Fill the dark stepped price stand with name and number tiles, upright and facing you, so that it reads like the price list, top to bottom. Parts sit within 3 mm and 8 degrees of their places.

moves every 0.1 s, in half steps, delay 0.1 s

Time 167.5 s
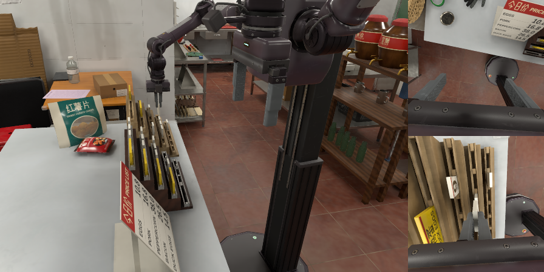C527 R447640603500600500597500524007e503531632 L522550381500600500466500594110e591472413

R528500399
R525500399
R526500396
R526500396e449502454
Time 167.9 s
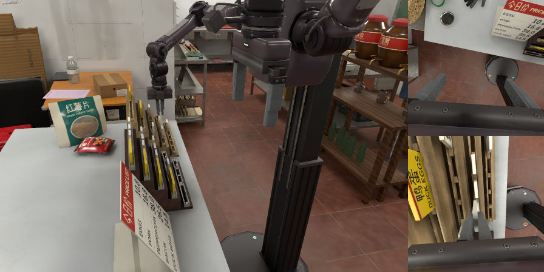C527 R452641580500600500597500524007e496533627 L522550381500600500466500594110e591473413

R524500398
R524500398
R527500398
R525500399
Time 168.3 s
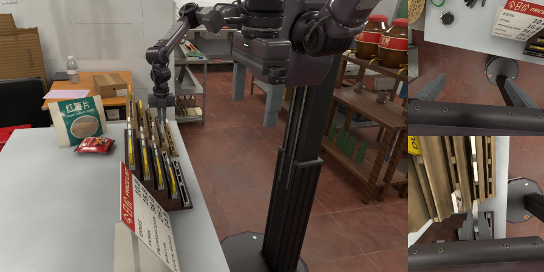C527 R457641557500600500597500524007e485535615 L522550381500600500466500594110e591473413

R525500399
R524504400e459514415
R524512400e464516409
R521522413e475524416
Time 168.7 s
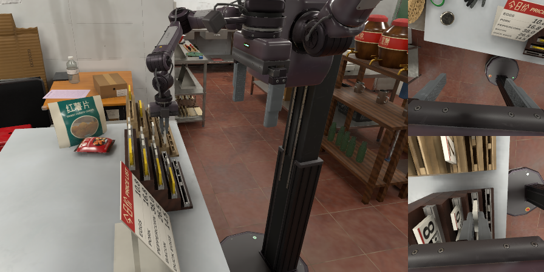C527 R463642534500600500597500524007e475538598 L522550381500600500466500594110e592473413

R518534432e486530430
R511540456e493528449
R507538479
R503530495
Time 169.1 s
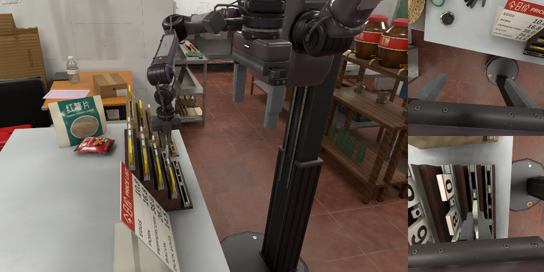C527 R466649518500600501597500524007e471544583 L522551380500600500466500594110e592473413

R501518502
R501510502
hold
hold
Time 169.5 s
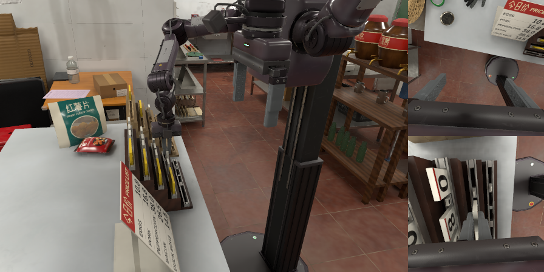C527 R466654517500600500597500524007e471547580 L522550381500600500466500594110e592473413

hold
hold
hold
hold
R502500506
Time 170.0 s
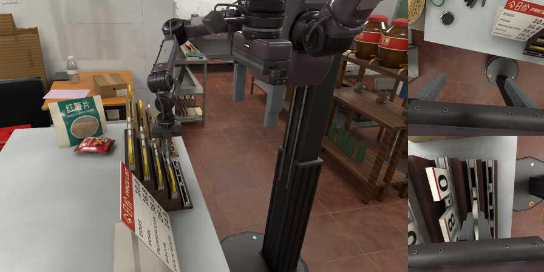C527 R466654517500600500597500524007e471547580 L522550381500600500466500594110e592473413

R501500507
hold
hold
hold
R501502502
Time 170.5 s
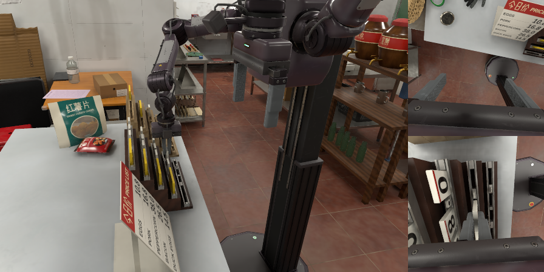C527 R466654517500600500597500524007e472547581 L522550381500600500466500594110e592473413

R500506500
R500508500
R501510502
R500510503
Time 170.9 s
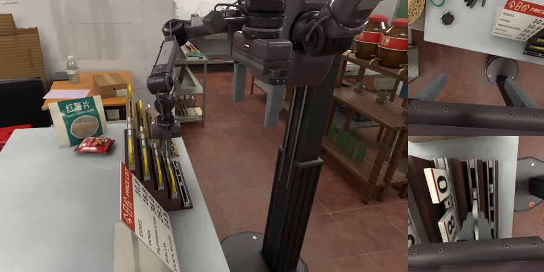C527 R466656517500600500597500524007e472548580 L522550381500600500466500594110e592473413

R500510503
R502510503
R502510503
R501510502
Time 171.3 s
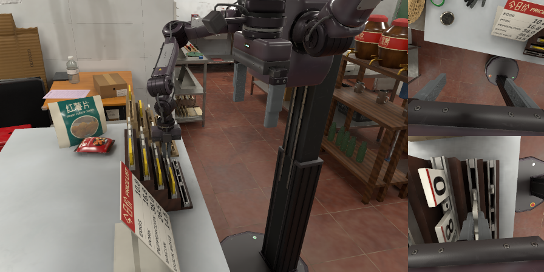C527 R466658517500600500597500524007e472549580 L522550381500600500466500594110e592473413

R501510502
R501506502
hold
hold
R502500503500500500512
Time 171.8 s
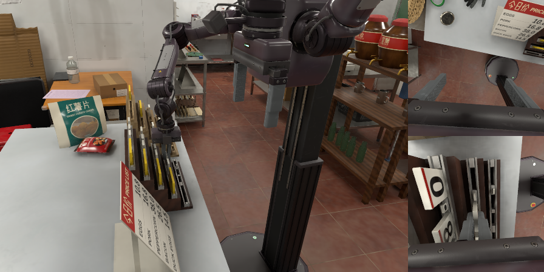C527 R466660517500600500597500524007e472550579 L522550381500600500466500594110e592473413

hold
hold
hold
hold
hold
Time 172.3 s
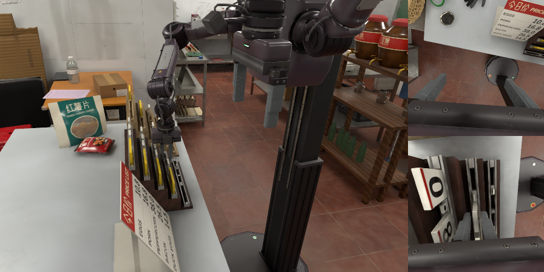C527 R466660517500600500597500524019e472550579 L522551381500600500466500594110e592473413

hold
R501492502
R501482502
R499468506
R498458514
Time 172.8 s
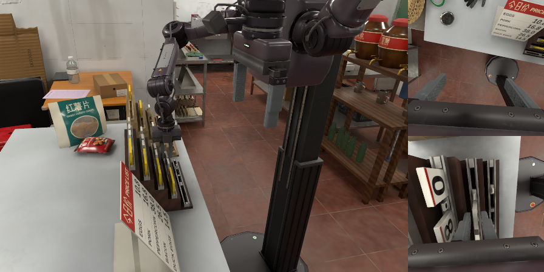C527 R466658517500600500597500524019e472549580 L522551381500600500466500594110e592473413

R496456534
R490460559e504466550
R484470581
R483482595
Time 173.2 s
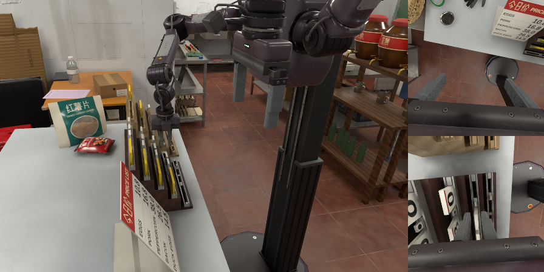C527 R465649524500600500597500524019e472543588 L522551381500600500466500594110e592473413

R482490600
R480494602
R480496602
R480496602e538480562
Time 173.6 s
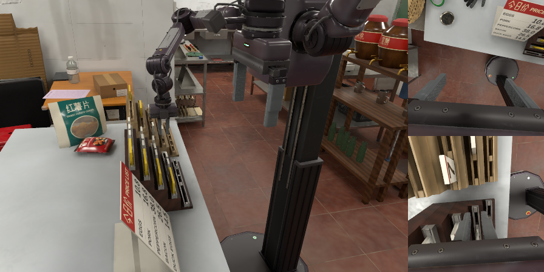C527 R459646548500600500597500524019e479539606 L522550381500600500466500594110e592473413

R479496600e540480558
R479496600e542482554
R480496602
R480498602
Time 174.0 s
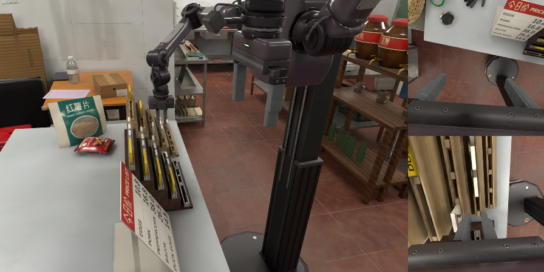C527 R455646570500600500597500524019e489535620 L522550381500600500466500594110e592473413

R483506592
R486512577
R490518556
R494524535
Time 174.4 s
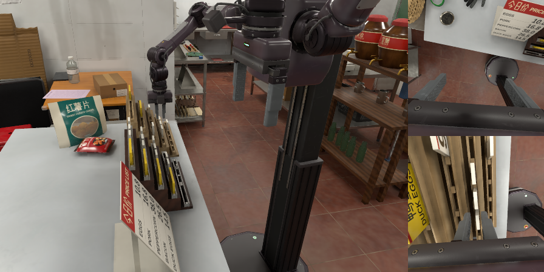C527 R451648589500600500597500524019e496534627 L522550381500600500466500594110e591473413

R496522518
R501516507
R501508502
hold
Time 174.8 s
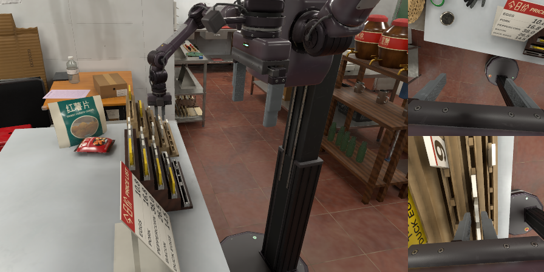C527 R450652593500600500597500524019e496535627 L522550381500600500466500594110e591473413

hold
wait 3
R502498499
R503498498
R503498498
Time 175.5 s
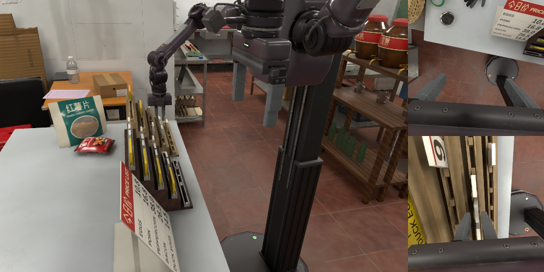C527 R450652593500600500597500524019e496535627 L522550381500600500466500594110e591473413

R503498498
hold
hold
R504508502
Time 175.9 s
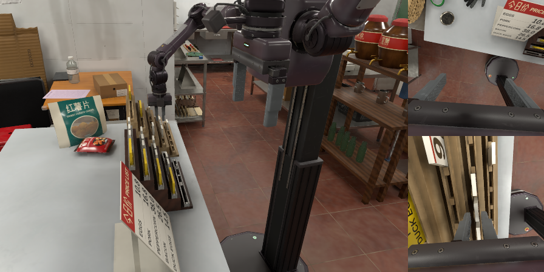C527 R450652592500600500597500524019e496535627 L522550381500600500466500594110e591473413

R504518502
R502526503
R501528502
R503524500
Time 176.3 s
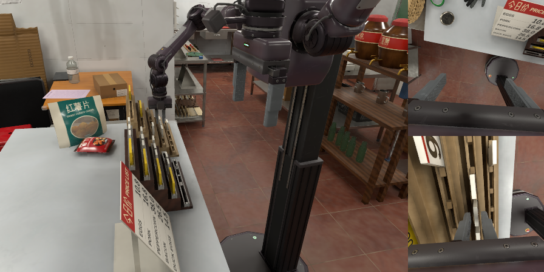C527 R450657593500600500597500524019e495536626 L522550381500600500466500594110e591473413

R502514499
R503506500
hold
hold
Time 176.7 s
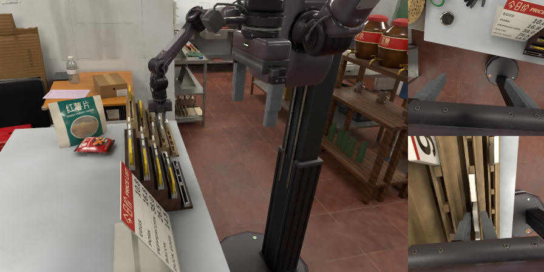C527 R450660593500600500597500524019e494538624 L522550381500600500466500594110e592473413

hold
R500498500498500501481
hold
R503500500
hold
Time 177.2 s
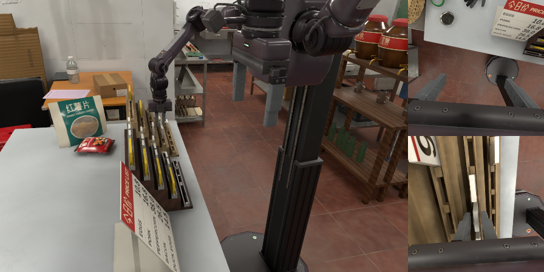C527 R450660593500600500597501524015e494538625 L522550381500600500466500594110e591473413

hold
hold
R503498500
R503488500
R502476499
